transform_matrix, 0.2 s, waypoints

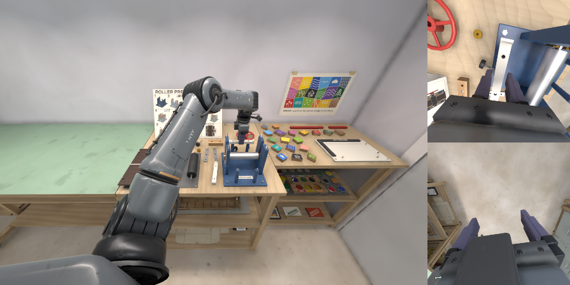R 420 -331 260, 0 0 -100, 0 -100 0, 94. L 406 744 115, 0 0 -100, -12 -99 0, 32. Base. Head 83 36. Camera 170 86 603, 10 80 -59, 99 -12 0
right matrix: 1.000 -0.001 0.000 0.420 -0.001 -1.000 0.000 -0.331 0.000 0.000 -1.000 0.260; gripper: 0.094
left matrix: 0.993 -0.119 0.001 0.406 -0.119 -0.993 0.004 0.744 0.001 -0.004 -1.000 0.115; gripper: 0.032
base: 0.000 0.000 0.000
head: 1.449 0.636

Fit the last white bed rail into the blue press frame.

right matrix: 1.000 0.000 0.001 0.420 0.000 -1.000 0.000 -0.330 0.001 0.000 -1.000 0.260
left matrix: 0.995 -0.102 0.001 0.404 -0.102 -0.995 0.004 0.741 0.001 -0.004 -1.000 0.148
head: 1.448 0.637
